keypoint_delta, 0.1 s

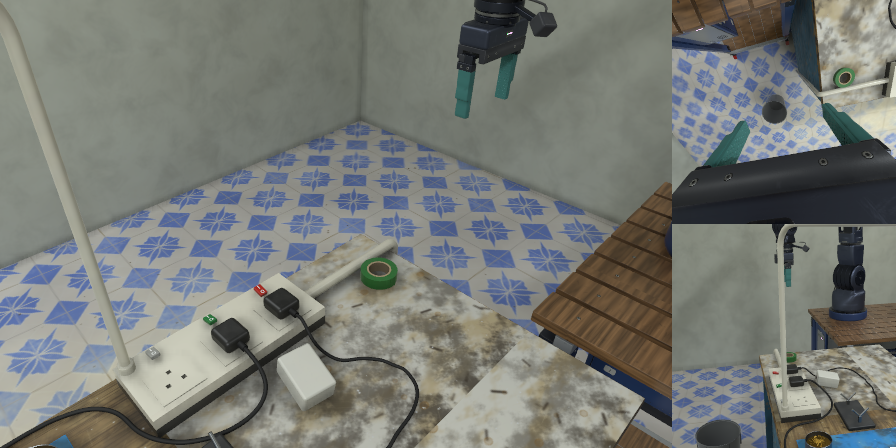R 232 312 794, 0 100 0, -72 0 -69, 102. Camera 1403, 0 57 82, 100 0 0

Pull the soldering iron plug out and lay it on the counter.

R459517470496500497504500503
